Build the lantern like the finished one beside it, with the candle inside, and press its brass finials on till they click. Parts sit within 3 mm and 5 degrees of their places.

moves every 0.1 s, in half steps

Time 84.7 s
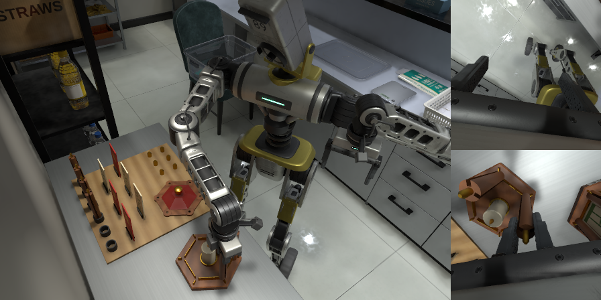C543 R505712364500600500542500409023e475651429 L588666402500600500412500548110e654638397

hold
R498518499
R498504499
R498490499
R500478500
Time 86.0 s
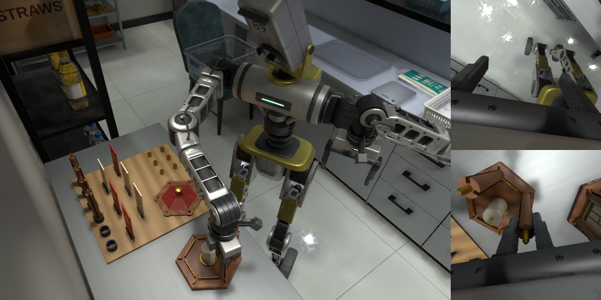C543 R505712363500600500541500409023e475651428 L588666402500600500412500548110e654638397

R500524500
R500524500
hold
R500506500
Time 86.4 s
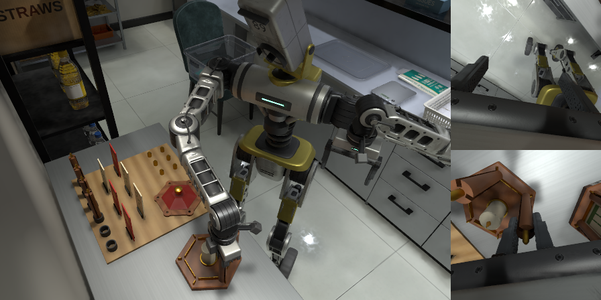C543 R505716363500600500542500409023e475653429 L588666402500600500412500548110e654638397

hold
hold
R500506500500500500525
hold
hold
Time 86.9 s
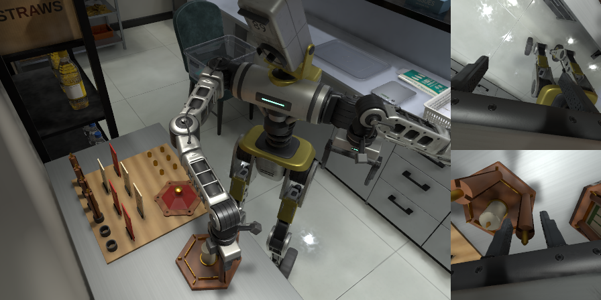C543 R505716363500600500542500409048e475653429 L588666402500600500412500548110e654638397

hold
R500492500
R500480500
R500462500
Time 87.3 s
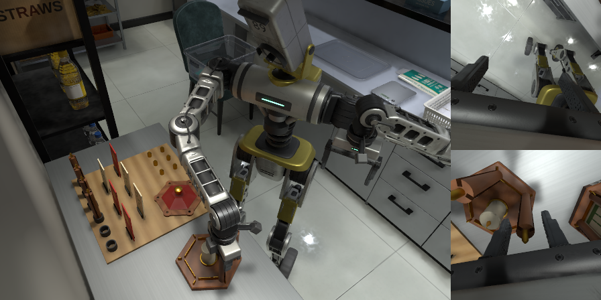C543 R505715363500600500542500409048e475652429 L588666402500600500412500548110e654638397

R499444502
R483438500500502500500
R454444498500506500500
R424456498500510500500
